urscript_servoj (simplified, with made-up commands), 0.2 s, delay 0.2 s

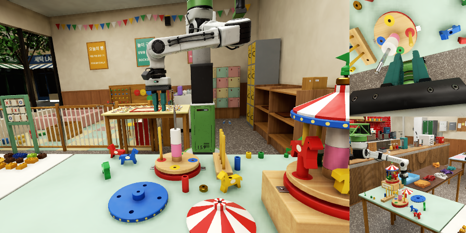R joints -30 76 101 99 -74 -82 113, 735 -169 268, 1 0 -100, -8 -100 0, 22. Torso joints 607. Base. Camera 1475 7 382, -97 -15 -20, -15 99 -5
servoj([-0.5241, 1.3247, 1.7639, 1.7322, -1.2867, -1.4243, 1.9697])
rq_move(196)
set_torso([0.607])
set_base([0.000, 0.000, 0.0000])

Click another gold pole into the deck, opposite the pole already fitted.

servoj([-0.7750, 1.4047, 1.7400, 1.8592, -1.3571, -1.4588, 2.0080])
rq_move(174)
set_base([0.000, 0.000, 0.0001])
